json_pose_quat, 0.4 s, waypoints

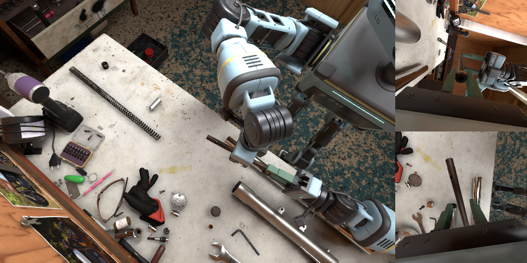R 519 -208 169, 2 -7 -100, -98 -17 0, 40. L 503 -108 152, 17 -98 5, -1 5 100, 25. Camera 742 -214 779, -31 -18 -94, -61 79 5
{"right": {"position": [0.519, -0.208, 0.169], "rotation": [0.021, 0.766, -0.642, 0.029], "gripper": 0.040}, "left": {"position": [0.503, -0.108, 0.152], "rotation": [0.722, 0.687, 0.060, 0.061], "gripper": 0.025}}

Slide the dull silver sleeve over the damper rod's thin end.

{"right": {"position": [0.516, -0.238, 0.214], "rotation": [0.022, 0.805, -0.593, 0.025], "gripper": 0.046}, "left": {"position": [0.503, -0.108, 0.153], "rotation": [0.724, 0.685, 0.060, 0.062], "gripper": 0.000}}
